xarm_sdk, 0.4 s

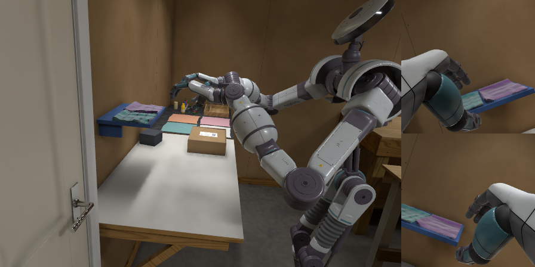R 750 -160 1241, 66 32 -68, 72 -1 70, 68, tips 21 14 153, 30 102 155, 5 103 155. L 752 69 1239, 67 -31 -68, -71 0 -70, 68, tips 21 -14 153, 30 -103 155, 5 -103 154. Base. Camera 600 1290 1509, 5 -95 -32, -99 -7 7
right.set_servo_cartesian([750.2, -160.2, 1240.9, 134.2, -13.3, 102.9])
right.set_gripper_position(486)
right.move_thumb(21.1, 14.1, 153.3)
right.move_index(30.1, 102.5, 154.6)
right.move_middle(5.4, 102.6, 154.7)
left.set_servo_cartesian([751.9, 69.5, 1238.6, -134.0, -13.1, -102.9])
left.set_gripper_position(487)
left.move_thumb(21.3, -14.1, 152.9)
left.move_index(29.8, -102.7, 154.6)
left.move_middle(5.4, -102.8, 154.3)
base.move(0.0, 0.0, 0.0)

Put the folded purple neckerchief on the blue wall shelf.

right.set_servo_cartesian([695.9, -164.6, 1212.3, 136.0, -11.5, 100.8])
right.set_gripper_position(720)
right.move_thumb(21.1, -3.8, 153.4)
right.move_index(30.1, 119.6, 154.7)
right.move_middle(5.3, 119.7, 154.8)
left.set_servo_cartesian([701.5, 106.2, 1212.6, -136.0, -11.3, -100.5])
left.set_gripper_position(728)
left.move_thumb(21.3, 4.7, 153.0)
left.move_index(29.8, -119.9, 154.7)
left.move_middle(5.4, -119.9, 154.4)
base.move(-0.1, 0.0, 0.0)
